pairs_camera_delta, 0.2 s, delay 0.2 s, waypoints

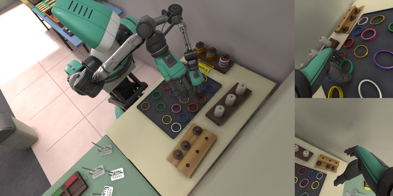R 110 -56 612, 20 49 85, 60 62 -50, 96, tips 15 -12 123, 21 106 124, 4 106 125, -13 107 122, -28 104 102. L 296 -60 1078, 18 50 85, -25 -81 53, 54, tips 15 -11 125, 21 -80 125, 4 -80 126, -12 -74 122, -28 -91 109. Base. Camera 985, -20 -49 -85

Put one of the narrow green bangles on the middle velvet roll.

R: position x=+0 y=+1 z=+0 rotation rx=+0.3 ry=-0.3 rz=-0.3 | L: position x=+59 y=+3 z=-74 grip=-14 thumb thumb_x=+0 thumb_y=-4 thumb_z=+0 index index_x=+0 index_y=+3 index_z=+0 middle middle_x=+0 middle_y=+1 middle_z=+0 ring ring_x=+0 ring_y=+0 ring_z=+0 little little_x=+0 little_y=+0 little_z=+0 | base forward=+0 left=+0 turn_left=+0.0
